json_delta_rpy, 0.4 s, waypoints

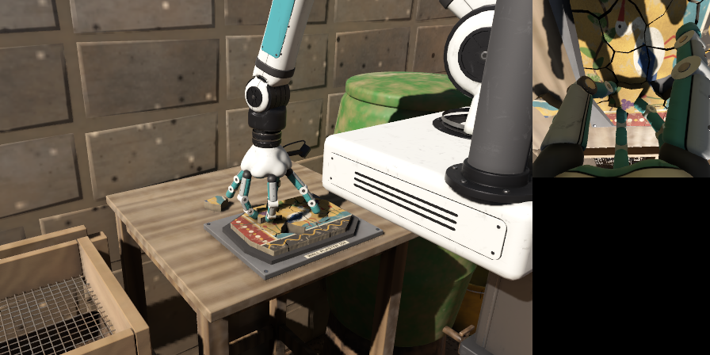R 463 98 49, 0 0 -100, -55 84 0, 37, tips 0 -25 147, 102 -33 138, 17 22 147, -15 22 146, -102 -33 138. Base. Camera -282 618 488, 76 -53 -37, -57 -82 1

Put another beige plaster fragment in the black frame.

{"arm": {"position": {"x": 0.2, "y": 0.2, "z": -1.0}, "grip": 0.21, "thumb": {"thumb_x": 0.0, "thumb_y": 1.5, "thumb_z": -0.5}, "index": {"index_x": 0.0, "index_y": 0.2, "index_z": -0.4}, "middle": {"middle_x": -1.0, "middle_y": -1.5, "middle_z": -0.5}, "ring": {"ring_x": 0.5, "ring_y": -0.5, "ring_z": 0.0}, "little": {"little_x": -0.5, "little_y": -0.2, "little_z": -0.5}}}
